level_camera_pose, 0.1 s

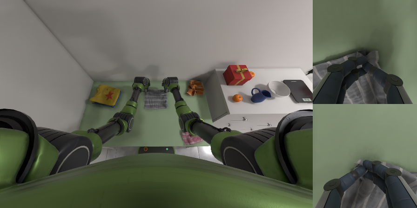R 92 861 559, 0 100 1, 38 0 -93, 0, tips 0 -7 145, 12 5 147, -12 4 146. L -94 860 560, 0 100 0, 38 0 93, 0, tips 0 3 146, 12 -5 147, -12 -1 146. Base. Head 0 64. Camera 1683, 0 90 43, 100 0 0
R523715390500600501538500407000t500500500i500500500m500500500 L476715390500600500538500593000t500500500i500500500m500500500 B500500500 E500500

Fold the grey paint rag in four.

R523713390500600500538500407000t500520490i500483492m500486493 L476713390t500481489i500516493m500513493
